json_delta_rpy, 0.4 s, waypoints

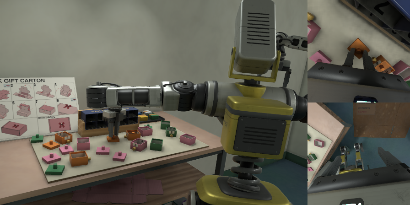R 352 -197 342, 0 0 -100, 0 -100 0, 110. L 298 519 43, -1 0 -100, 83 -56 -1, 25. Base. Camera -832 280 490, 97 5 -23, 7 -99 9

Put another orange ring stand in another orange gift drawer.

{"right": {"position": {"x": -0.1, "y": 0.2, "z": 0.0}}, "left": {"position": {"x": 0.5, "y": 0.0, "z": -6.1}, "rotation": {"roll": -0.2, "pitch": -0.2, "yaw": 0.0}, "grip": 0.00}}
